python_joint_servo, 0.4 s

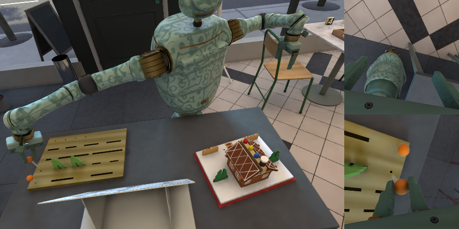R joints 123 134 -93 64 90 -93 -42, -30 -837 100, -1 -33 -94, 1 -94 33, 23. L joints 137 103 -112 132 147 -137 145, 297 433 200, 0 0 -100, 88 -48 0, 110. Torso joints 296. Base. Camera 736 -600 763, -61 40 -69, 60 80 -7
right.servo_j([2.140, 2.331, -1.618, 1.122, 1.567, -1.624, -0.734])
right.gripper.move(0.023)
left.servo_j([2.395, 1.793, -1.949, 2.304, 2.560, -2.389, 2.523])
left.gripper.move(0.110)
torso.move(0.296)
base.move(0.000, 0.000, 0.000)

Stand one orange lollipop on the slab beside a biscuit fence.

right.servo_j([2.047, 2.326, -1.640, 1.410, 1.708, -1.778, -0.488])
right.gripper.move(0.020)
left.servo_j([2.396, 1.794, -1.953, 2.304, 2.555, -2.385, 2.520])
